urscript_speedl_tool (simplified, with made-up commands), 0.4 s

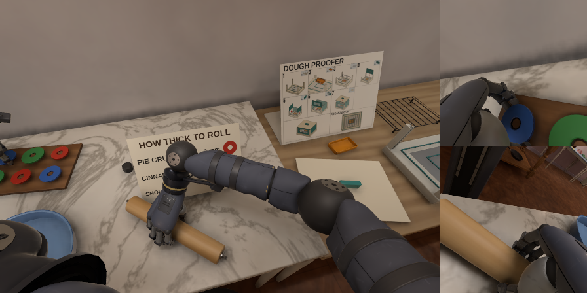R -120 589 201, 0 100 0, -43 0 -90, 41, tips 16 19 124, 20 75 125, 4 75 125, -13 75 121, -27 73 109. L -738 586 446, 0 100 0, 77 0 -63, 56, tips 15 -11 124, 24 -81 125, 7 -81 125, -10 -41 59, -21 -41 53. Base. Camera 614, 0 77 64, 100 0 0

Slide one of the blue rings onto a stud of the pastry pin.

right: speedl(in_tool([-0.002, -0.001, -0.048, 0.00, 0.00, 0.00]), a=5)
right: rq_move(184)
right: set_thumb([-0.005, 0.001, 0.000])
right: set_index([0.000, 0.000, 0.000])
right: set_middle([0.000, 0.000, 0.000])
right: set_ring([0.000, 0.000, 0.000])
right: set_little([0.000, 0.000, 0.000])
left: speedl(in_tool([0.001, 0.000, -0.044, 0.00, 0.00, 0.00]), a=5)
left: rq_move(147)
left: set_thumb([0.000, -0.011, 0.000])
left: set_index([0.001, 0.004, 0.000])
left: set_middle([0.000, 0.000, 0.000])
left: set_ring([0.000, 0.001, 0.000])
left: set_little([0.000, 0.000, 0.000])
set_base([0.000, 0.000, 0.000])
